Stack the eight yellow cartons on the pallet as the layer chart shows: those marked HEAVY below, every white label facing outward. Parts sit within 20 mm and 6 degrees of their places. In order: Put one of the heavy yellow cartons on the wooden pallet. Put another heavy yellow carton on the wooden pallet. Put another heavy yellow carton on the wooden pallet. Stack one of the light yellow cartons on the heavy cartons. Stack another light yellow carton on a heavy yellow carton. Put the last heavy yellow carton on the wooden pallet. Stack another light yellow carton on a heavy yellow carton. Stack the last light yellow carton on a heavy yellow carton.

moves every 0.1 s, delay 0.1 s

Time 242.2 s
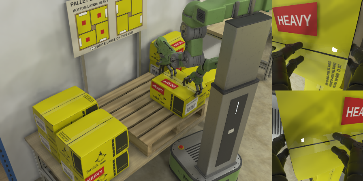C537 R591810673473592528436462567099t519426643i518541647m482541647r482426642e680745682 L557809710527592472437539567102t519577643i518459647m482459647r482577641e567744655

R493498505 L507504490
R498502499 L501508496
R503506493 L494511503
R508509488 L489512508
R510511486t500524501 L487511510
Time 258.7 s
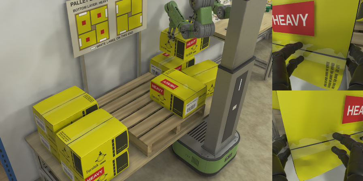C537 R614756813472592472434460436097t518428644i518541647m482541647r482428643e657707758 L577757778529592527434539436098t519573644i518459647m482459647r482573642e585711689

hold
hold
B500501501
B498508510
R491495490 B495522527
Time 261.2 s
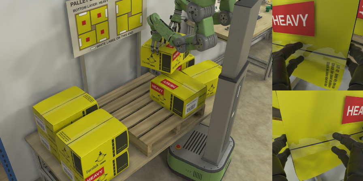C537 R564756773479592466450460423097t518428644i518541647m482541647r482428643e622707732 L536758730522592532450539423098t519573644i518459647m482459647r482574642e568710649

R450494479499509503500 L453489506504507499500
R448495479498510503500 L450489507504508499500
R448493479498509503500 L450488508504508500500
R448493478498509504500 L452489507503508500500
R449491478499510504500 L454489506503508500500
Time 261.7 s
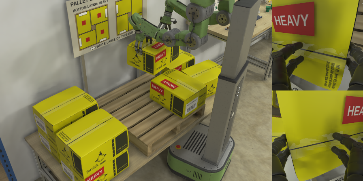C537 R541757767475592469439461431097t518428644i518541647m482541647r482428643e614708733 L507757729528591529440541431098t519573644i518459647m482459647r482574642e549704659

R453491479499509504500 L459489506503507500500
R459490480499507504500 L467490506503506500500
R471490484499505504500 L484491507503503500500
hold
hold
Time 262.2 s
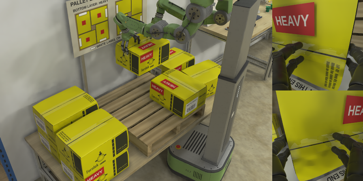C537 R527757763472592473433461437097t518428644i518541647m482541647r482428643e608707734 L490756727531591527433541437098t519573644i518459647m482459647r482574642e535696664

hold
L510492509
R491494492e494503502 L508496509e499502504
R490500492e495508502 L507502509e499508504
R490506492e495514502 L508508509e499514504
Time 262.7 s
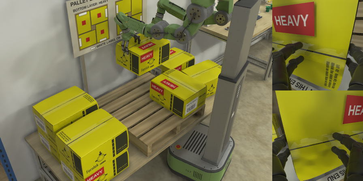C537 R528758763472592473433461437097t518428644i518541647m482541647r482428643e608709734 L491758727530592527433540437098t519573644i518459647m482459647r482574642e535698664

R491511492e495518501 L508512509e500518504
R492516491e496523501 L509517508e500522504
R493520491e496525501 L510522508e500525504
R492520491e496525501 L510523509e500525504
R492517492e495523501 L509519509e499523504
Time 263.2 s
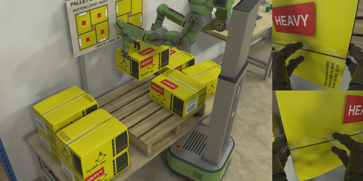C537 R528772763472592472433461437097t518428644i518541647m482541647r482428643e608721734 L491771727530592527433540437098t519573644i518459647m482459647r482574642e535711664

R491513492e495521502 L508515509e499521504
R491512491e495521501 L508514509e500520504
R491514491e495522501 L509517508e500521504
R492514491e495522501 L509516508e500522503
R492514492e495522501 L509517508e500522504
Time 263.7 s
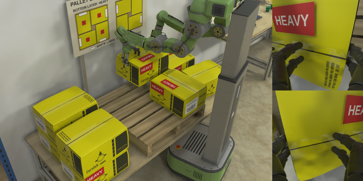C537 R528784763472592473433461437097t518428644i518541647m482541647r482428643e608734734 L490783727530592527433540437098t519573644i518459647m482459647r482574642e535723664

R491513492e495521501 L509515509e500521504
R491513492e495520501 L509515509e500521504
R491513491e496520501 L509515509e500521504
R492513491e496521501 L509515509e500520504
R491512491e496521501 L509514509e500520504
